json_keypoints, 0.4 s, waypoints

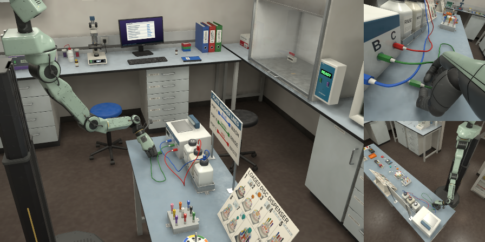R 640 134 2, 41 0 -91, 1 -100 1, 7, tips 22 37 130, 24 74 130, 8 52 90, -13 49 80. Base. Camera 242 -1668 1208, 27 85 -46, 95 -30 1
{"arm": {"points": [590.5, 134.1, 110.9, 639.9, 147.5, 1.5, 640.3, 120.6, 1.7], "thumb": [21.8, 37.0, 130.1], "index": [24.0, 73.9, 130.4], "middle": [8.1, 52.1, 89.7], "ring": [-13.5, 48.5, 80.0]}, "base": [0.0, 0.0, 0.000]}

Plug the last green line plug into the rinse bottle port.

{"arm": {"points": [593.6, 133.4, 104.5, 641.8, 147.1, -5.2, 642.2, 122.1, -5.3], "thumb": [21.8, 39.0, 129.1], "index": [23.9, 73.9, 130.3], "middle": [8.3, 52.2, 88.9], "ring": [-13.5, 48.2, 79.3]}, "base": [-0.1, 0.0, 0.000]}
